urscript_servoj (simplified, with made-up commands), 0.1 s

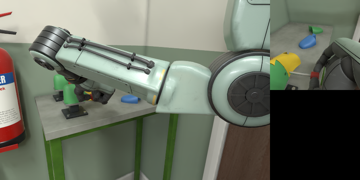R joints -37 -6 109 -50 -99 131, 489 76 81, 57 -2 -82, -2 -100 0, 4, tips 22 39 129, 25 70 130, 8 54 76, -13 52 68. Torso joints 766. Base. Camera -29 262 280, 78 -55 -29, -56 -82 4
servoj([-0.6537, -0.1122, 1.8963, -0.8736, -1.7302, 2.2854])
rq_move(247)
set_thumb([0.022, 0.039, 0.129])
set_index([0.025, 0.070, 0.130])
set_middle([0.008, 0.054, 0.076])
set_ring([-0.013, 0.052, 0.068])
set_torso([0.766])
set_base([0.000, 0.000, 0.0000])

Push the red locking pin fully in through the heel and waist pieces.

servoj([-0.6490, -0.1052, 1.8607, -0.8626, -1.7100, 2.3024])
rq_move(255)
set_thumb([0.024, 0.050, 0.124])
set_index([0.026, 0.060, 0.126])
set_ring([-0.013, 0.051, 0.068])
set_base([0.000, 0.000, 0.0001])
